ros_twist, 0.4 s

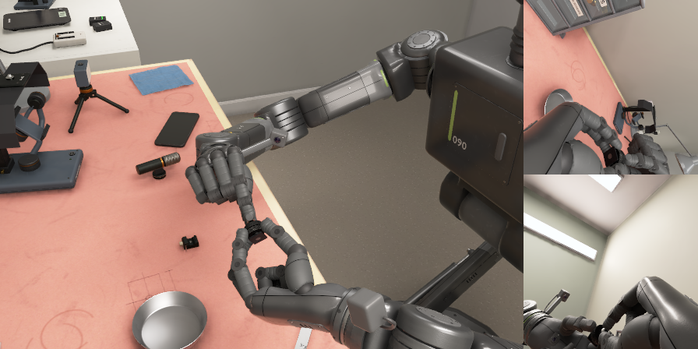R 592 101 223, 10 96 -25, 31 21 93, 0, tips 14 38 123, 16 55 124, 7 45 64, -10 41 57, -22 41 51. L 595 130 215, -8 -97 23, -84 19 51, 14, tips 14 -31 124, 23 -59 125, 6 -61 125, -10 -43 56, -22 -42 51. Camera 771 526 616, -34 -74 -58, -91 42 0

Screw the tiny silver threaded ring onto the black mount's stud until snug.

right_twist: {linear: {x: -0.001, y: 0.001, z: 0.002}, angular: {x: 0.10, y: 0.92, z: -0.23}}
right_gripper: {position: 0.000}
right_thumb: {thumb_x: 0.001, thumb_y: 0.002, thumb_z: 0.000}
right_index: {index_x: 0.000, index_y: 0.000, index_z: 0.000}
right_middle: {middle_x: 0.000, middle_y: 0.000, middle_z: 0.000}
right_ring: {ring_x: 0.000, ring_y: 0.003, ring_z: -0.003}
right_little: {little_x: 0.000, little_y: 0.000, little_z: 0.000}
left_twist: {linear: {x: 0.000, y: 0.000, z: 0.000}, angular: {x: 0.00, y: 0.00, z: 0.00}}
left_gripper: {position: 0.000}
left_thumb: {thumb_x: -0.004, thumb_y: 0.000, thumb_z: 0.001}
left_index: {index_x: 0.000, index_y: 0.000, index_z: 0.000}
left_middle: {middle_x: 0.000, middle_y: 0.000, middle_z: 0.000}
left_ring: {ring_x: 0.000, ring_y: 0.000, ring_z: 0.000}
left_little: {little_x: 0.000, little_y: 0.000, little_z: 0.000}
